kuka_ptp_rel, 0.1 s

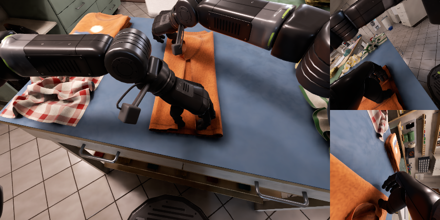R joints 109 3 -103 57 90 -37 -30, 707 94 891, 56 -11 -82, 20 98 1, 30, tips 15 25 124, 21 69 125, 4 69 125, -12 70 122, -28 72 109. L joints 105 38 -89 124 99 -48 -6, 362 -15 885, 0 -11 -99, 0 99 -11, 30, tips 15 -24 124, 21 -69 125, 4 -69 125, -13 -70 122, -28 -72 109. Torso joints 171. Base. Head 9 46. Camera 162 13 1238, 55 10 -83, 15 -99 -3

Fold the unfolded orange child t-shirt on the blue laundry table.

R: PTP_REL {A1 -0.06, A2 -0.05, A3 0.15, A4 0.25, A5 0.13, A6 -0.13, A7 0.06}
R: GRIP(31.0)
L: PTP_REL {A1 0.27, A2 0.41, A3 -0.16, A4 0.23, A5 -0.13, A6 -0.54, A7 0.41}
L: GRIP(31.3)
